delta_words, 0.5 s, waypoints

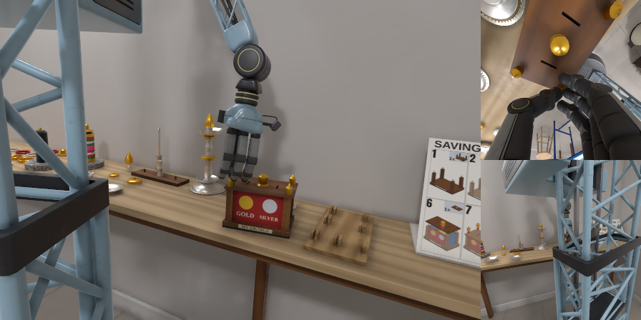R -4 212 754, -12 99 -11, 18 -9 -98, 0, tips 0 -8 174, 30 4 177, 0 14 177, -30 3 177. Base. Camera 363, 1 23 97, 100 -6 0

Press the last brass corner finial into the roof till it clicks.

R left 2 up 15 near 2 open 18t500487502i500515501m500512501r500516501 B500500500
